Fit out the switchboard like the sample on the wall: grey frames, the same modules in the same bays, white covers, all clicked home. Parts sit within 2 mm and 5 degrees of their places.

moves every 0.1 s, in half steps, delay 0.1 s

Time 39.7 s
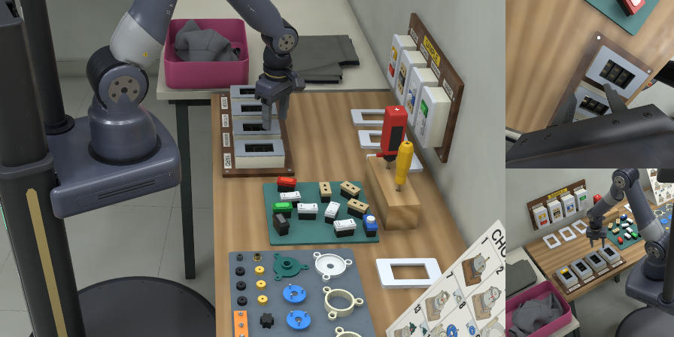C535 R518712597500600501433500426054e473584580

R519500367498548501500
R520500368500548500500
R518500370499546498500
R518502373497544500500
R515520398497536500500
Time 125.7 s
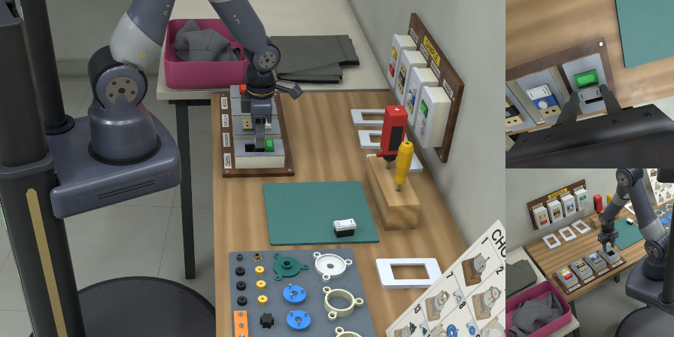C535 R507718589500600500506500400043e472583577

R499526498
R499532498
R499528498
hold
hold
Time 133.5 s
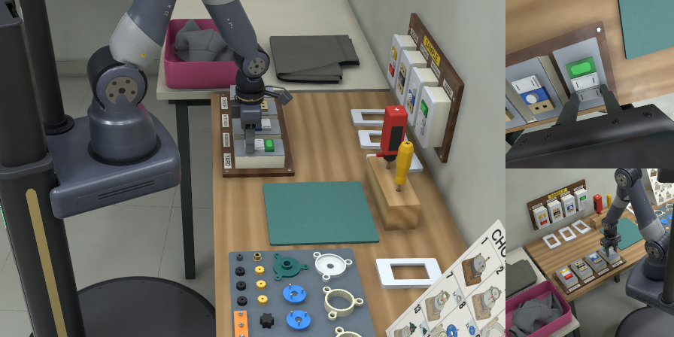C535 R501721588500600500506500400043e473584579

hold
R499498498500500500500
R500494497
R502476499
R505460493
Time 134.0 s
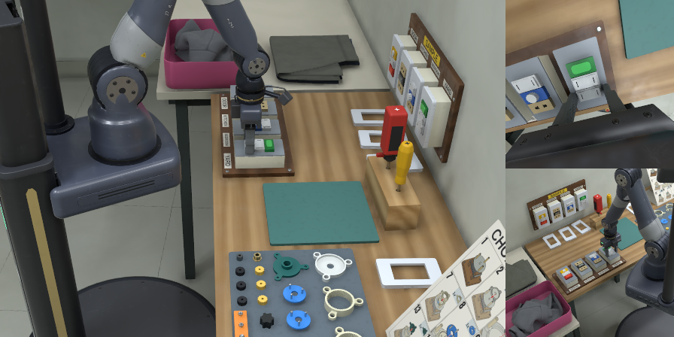C535 R501721588500600500506500400051e473584579

R521462475
R541478452500500500536
R560492428
R577498410500502500500
R583500402
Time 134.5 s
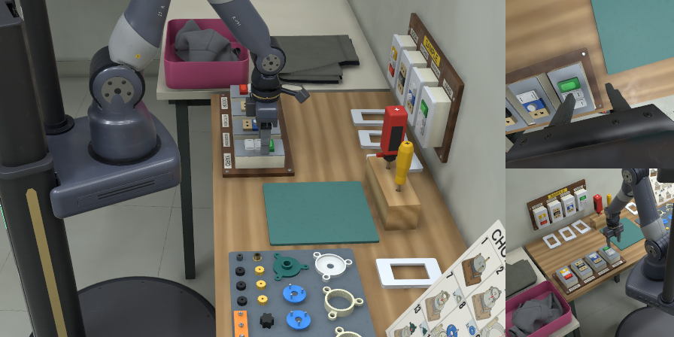C535 R512714576500600500506500400064e470581571

R585500398
R585500398
R585500401
R586500400499502498500
R585500401
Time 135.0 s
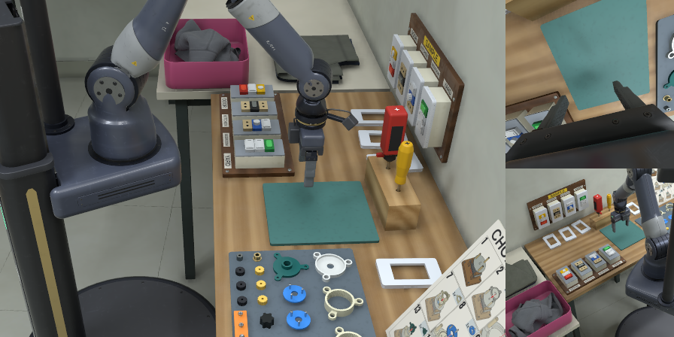C535 R533714551500600500505500400087e482588557

R585500398
R583500399
R586500400
R585500401500502500500
R583500402
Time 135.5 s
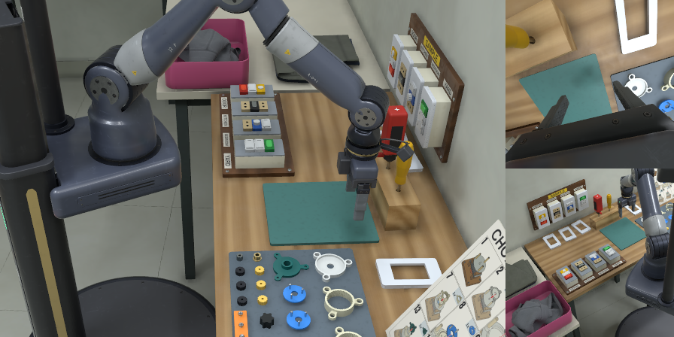C535 R559714520500600500504500400087e494602543

R585500401
R577500410
R570500418
R555504438497502497500
R537510457
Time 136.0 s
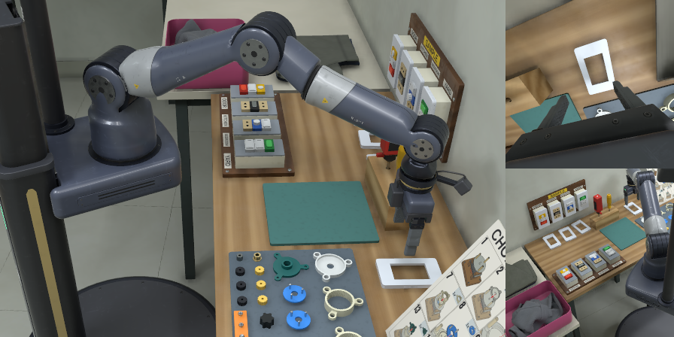C535 R579714495499600501503501400087e506626529

R519530479499500498500
R506556495
R501558502
R498540501
R498522501
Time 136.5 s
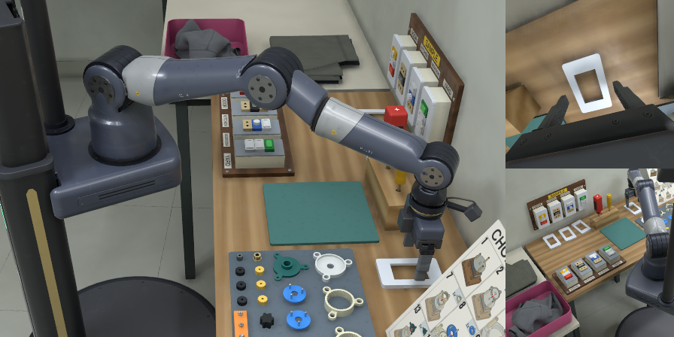C535 R583725491499600500503500400087e510642526

R497510503
R498502501
hold
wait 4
R497496503
hold
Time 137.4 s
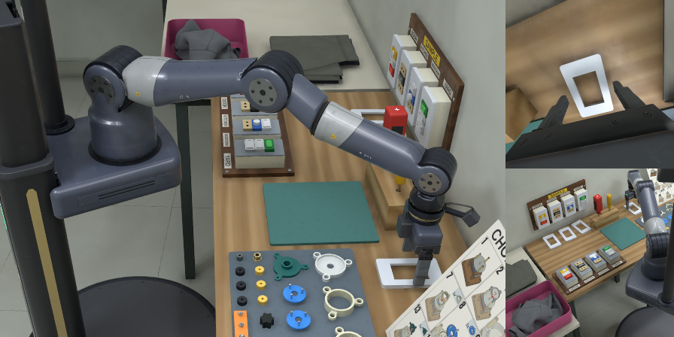C535 R583728491500600500503500400087e511643526

hold
hold
R496514501
R496528501
R496526501
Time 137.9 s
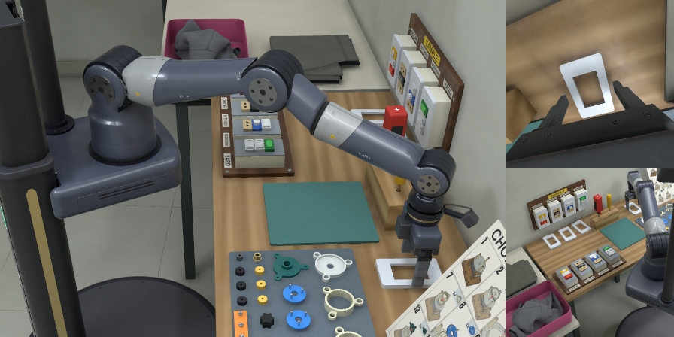C535 R583730491500600500503500400087e511643526

R498512501500500500478
R498504501
hold
hold
R498494501
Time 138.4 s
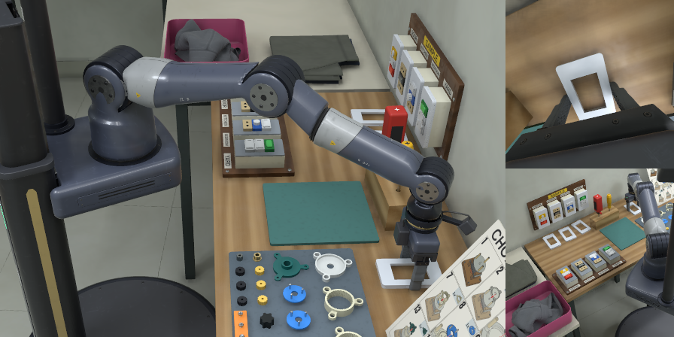C535 R583733491499600500503500400075e511646526

R498472501
R498446501
R494418505
R485406517
R465418543
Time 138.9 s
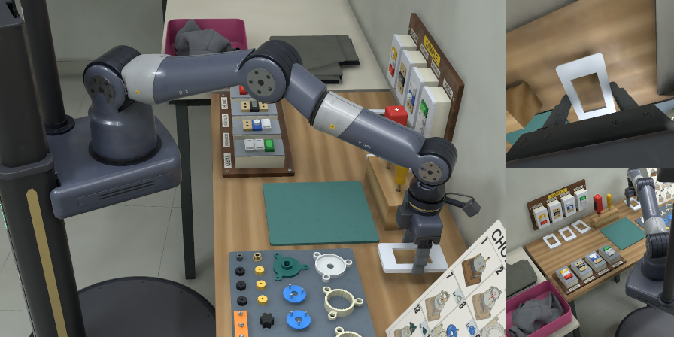C535 R582720492500600500503500400075e509638526

R444446571
R426470593
R418490602500498500500
R415498605
R413498606
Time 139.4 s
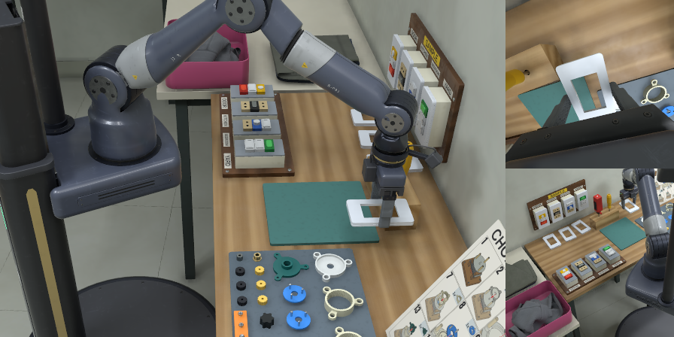C535 R565710514501600499504499400075e499609538

R415500605
R415500605
R414500607501498502500
R416498606
R416498603
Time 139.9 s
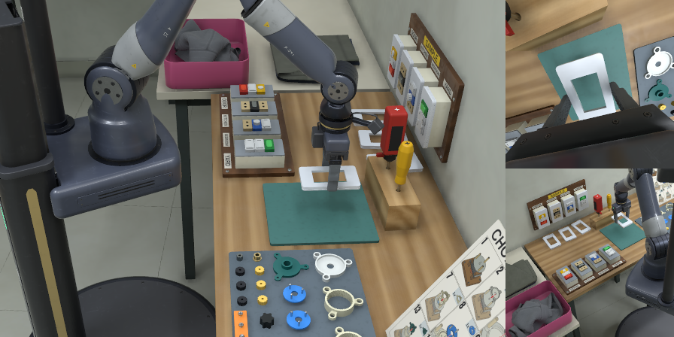C535 R542710544500600499505499400075e486591553

R418500602
R418500602
R418498605501498502500
R419498601
R421502600
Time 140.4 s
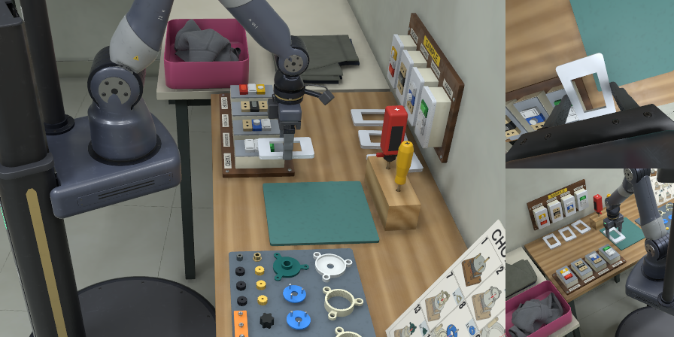C535 R520710572500600500505500400075e473582567

R436510580
R455518556
R478524530
R493528511500500500500
R500520500
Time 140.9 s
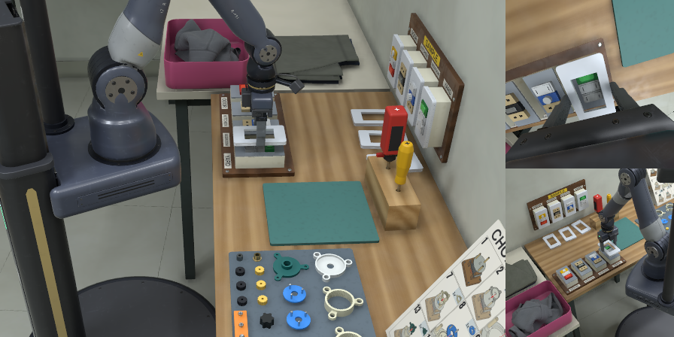C535 R507714589500600500505500400075e469581576

R502508499
R499502498
R499500498
hold
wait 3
R500502497
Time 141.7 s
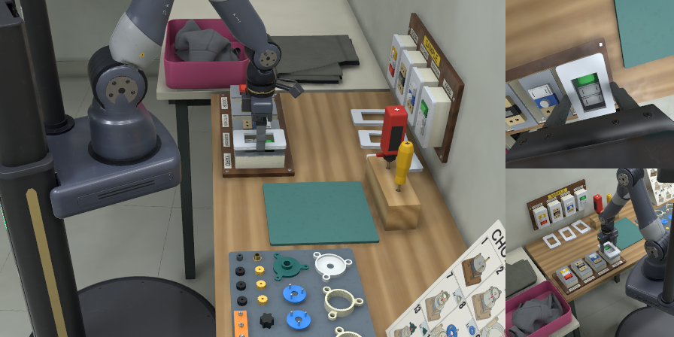C535 R507716589500600500506500400075e471582577

hold
hold
R500498500
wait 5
R500506500
R500512500
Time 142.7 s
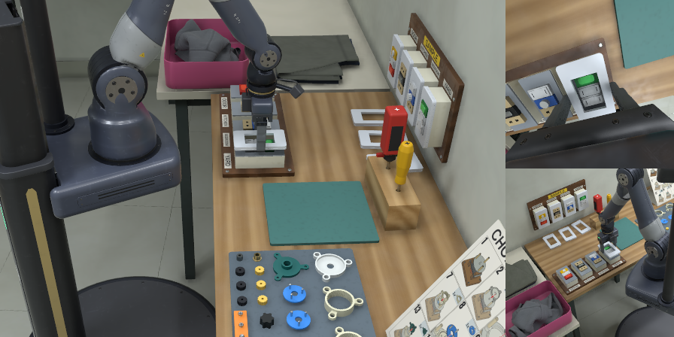C535 R508717588500600500506500400075e471583577

R502516499500498500500
R502516499
R499516498
R500518500
R500518500
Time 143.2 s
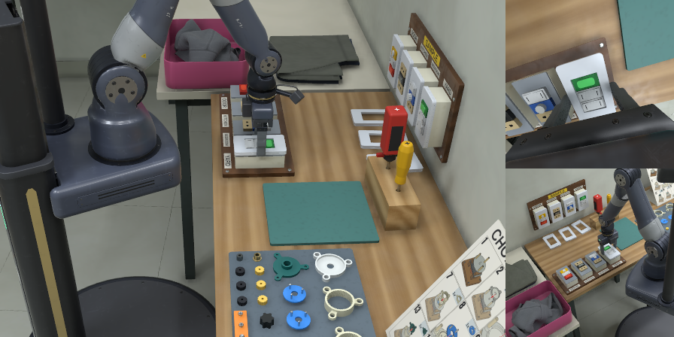C535 R508721588500600500506500400075e475585578

R500518500
R500518500
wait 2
R500510500
R500504500499500498510
R500502500499500498508
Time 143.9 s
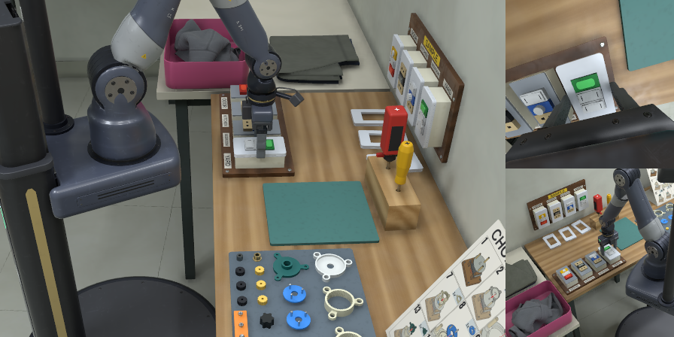C535 R508722588500600501506501400075e476586578

hold
hold
R502494499
R504474499500502500500
R512454498500508500500
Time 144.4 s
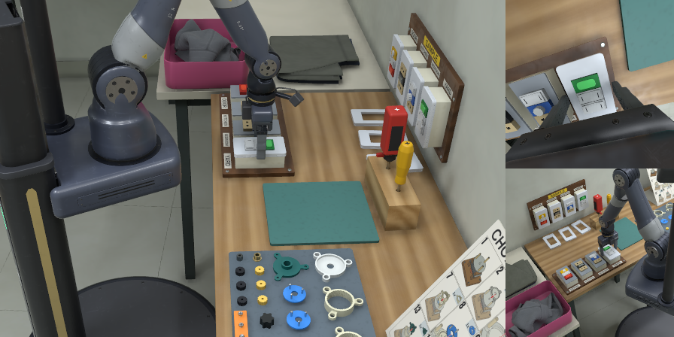C535 R508722589500600500506500400083e476585579

R540448499500524500500
R571456499500542500460
R602474500500560500460
R621492500500572500460
R627500498498576501465
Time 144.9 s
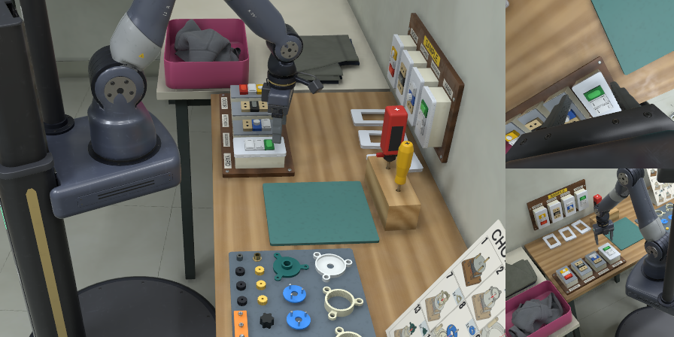C535 R523711589500600500476500403073e474584576

R627500498500576500500
R630500498499578498500
R625504499499576498500
R625518499499574498500
R620534499499570498500
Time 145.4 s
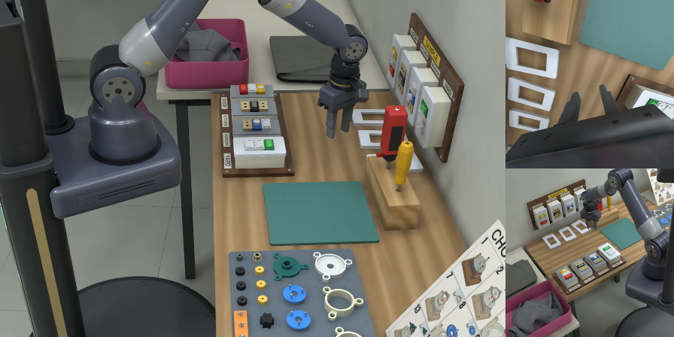C535 R558711588499600500417499444038e494599576

R594556499500556497500
R566570499500540497500
R533560499500522497500
R508536501
R500518500
